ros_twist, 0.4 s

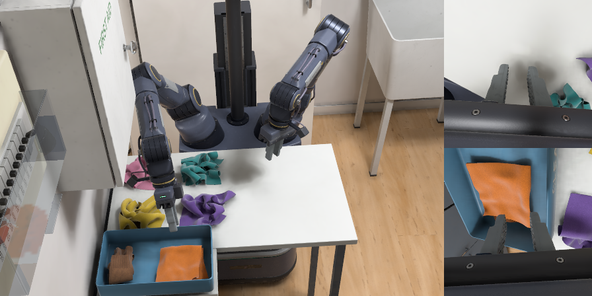R 674 -212 980, 43 13 -89, -90 4 -43, 30. L 413 91 985, 0 -15 -99, 63 -77 11, 24. Base. Camera 1709 -53 2169, -75 -1 -66, 3 100 -5

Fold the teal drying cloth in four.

right_twist: {linear: {x: 0.000, y: 0.000, z: 0.000}, angular: {x: 0.00, y: 0.00, z: 0.00}}
right_gripper: {position: 0.030}
left_twist: {linear: {x: 0.006, y: -0.134, z: -0.016}, angular: {x: 0.05, y: -0.06, z: -0.51}}
left_gripper: {position: 0.024}
cmd_vel: {linear: {x: 0.000, y: 0.000}, angular: {z: 0.000}}
